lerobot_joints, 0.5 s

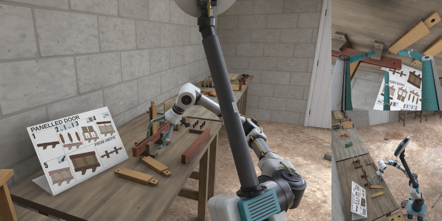R joints 127 31 -63 88 -96 92 127, 753 -7 939, 45 30 -84, -36 92 14, 83, tips 0 -48 199, 42 24 199, -42 24 199. Torso joints 56. Base. Camera -296 533 1439, 84 -47 -28, -49 -87 0
{"j1.pos": 127.3, "j2.pos": 31.2, "j3.pos": -63.4, "j4.pos": 87.5, "j5.pos": -96.2, "j6.pos": 91.5, "j7.pos": 127.3, "grip.pos": 48, "thumb_x.pos": 0.0, "thumb_y.pos": -47.7, "thumb_z.pos": 199.5, "index_x.pos": 41.9, "index_y.pos": 24.3, "index_z.pos": 199.2, "middle_x.pos": -41.6, "middle_y.pos": 24.0, "middle_z.pos": 199.3, "t1.pos": 56.2, "forward.pos": 0.0, "left.pos": 0.0, "turn_left.pos": 0.0}

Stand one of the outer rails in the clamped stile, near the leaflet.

{"j1.pos": 132.9, "j2.pos": 16.9, "j3.pos": -73.3, "j4.pos": 69.6, "j5.pos": -87.6, "j6.pos": 105.3, "j7.pos": 131.7, "grip.pos": 48, "thumb_x.pos": 0.0, "thumb_y.pos": -47.9, "thumb_z.pos": 199.5, "index_x.pos": 41.8, "index_y.pos": 24.2, "index_z.pos": 199.2, "middle_x.pos": -42.1, "middle_y.pos": 23.7, "middle_z.pos": 199.3, "t1.pos": 54.7, "forward.pos": 0.0, "left.pos": 0.0, "turn_left.pos": 0.0}
